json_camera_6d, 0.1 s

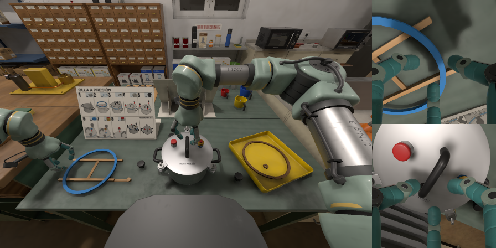R 10 49 482, 0 74 68, 100 1 -1, 39, tips 0 -28 146, 24 14 147, -23 14 146. L -547 171 551, 0 74 68, -100 0 0, 41, tips 0 28 146, 25 -15 146, -24 -14 146. Base. Head 0 42. Camera 569, 0 -74 -68
{"right": {"position": [0.010, 0.049, 0.482], "rotation": [0.011, -0.676, 0.737, 1.000, 0.009, -0.007], "gripper": 0.039, "thumb": [0.000, -0.028, 0.146], "index": [0.024, 0.014, 0.147], "middle": [-0.023, 0.014, 0.146]}, "left": {"position": [-0.547, 0.171, 0.551], "rotation": [-0.002, 0.677, -0.736, -1.000, -0.003, 0.000], "gripper": 0.041, "thumb": [0.000, 0.028, 0.146], "index": [0.025, -0.015, 0.146], "middle": [-0.024, -0.014, 0.146]}, "base": [0.000, 0.000, 0.000], "head": [0.000, 0.738]}

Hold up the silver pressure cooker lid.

{"right": {"position": [0.010, 0.049, 0.482], "rotation": [0.011, -0.676, 0.737, 1.000, 0.009, -0.007], "gripper": 0.039, "thumb": [0.000, -0.029, 0.146], "index": [0.024, 0.014, 0.147], "middle": [-0.024, 0.014, 0.146]}, "left": {"position": [-0.547, 0.170, 0.552], "rotation": [-0.002, 0.677, -0.736, -1.000, -0.003, 0.001], "gripper": 0.041, "thumb": [0.000, 0.028, 0.147], "index": [0.025, -0.015, 0.147], "middle": [-0.024, -0.015, 0.147]}, "base": [0.000, 0.000, 0.000], "head": [-0.001, 0.739]}
